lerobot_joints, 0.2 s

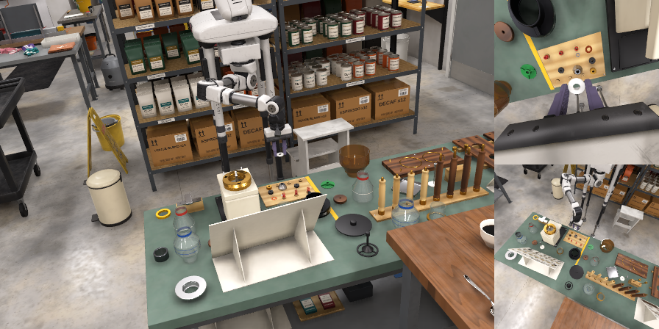R joints 43 102 -95 95 -78 85 -130, 773 41 217, -1 0 -100, 1 -100 0, 31. Torso joints 676. Base. Camera 2454 -303 1117, -87 10 -48, 18 98 -12
{"j1.pos": 43.2, "j2.pos": 101.9, "j3.pos": -94.6, "j4.pos": 95.0, "j5.pos": -77.9, "j6.pos": 84.8, "j7.pos": -130.1, "grip.pos": 28, "t1.pos": 675.9, "forward.pos": 0.0, "left.pos": 0.0, "turn_left.pos": 0.0}

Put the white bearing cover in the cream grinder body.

{"j1.pos": 44.2, "j2.pos": 104.3, "j3.pos": -92.0, "j4.pos": 89.9, "j5.pos": -75.3, "j6.pos": 88.5, "j7.pos": -135.3, "grip.pos": 0, "t1.pos": 675.9, "forward.pos": 0.0, "left.pos": 0.0, "turn_left.pos": 0.0}
